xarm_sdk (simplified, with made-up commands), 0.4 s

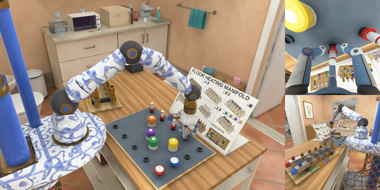R 564 -215 39, 1 1 -100, 84 55 2, 22, tips 0 -18 146, 16 9 146, -18 10 146. Base. Camera -97 -818 801, 47 71 -52, 84 -54 1
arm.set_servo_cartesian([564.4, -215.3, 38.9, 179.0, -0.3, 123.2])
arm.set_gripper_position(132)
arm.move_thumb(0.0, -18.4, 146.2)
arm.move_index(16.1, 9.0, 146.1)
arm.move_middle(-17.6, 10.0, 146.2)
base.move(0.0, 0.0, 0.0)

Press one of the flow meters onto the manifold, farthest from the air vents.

arm.set_servo_cartesian([561.9, -209.0, 74.6, 179.0, -0.3, 125.0])
arm.set_gripper_position(44)
arm.move_thumb(0.0, -6.3, 140.8)
arm.move_index(1.6, 0.4, 137.8)
arm.move_middle(-2.8, 1.8, 138.5)
base.move(0.1, -0.2, 0.0)
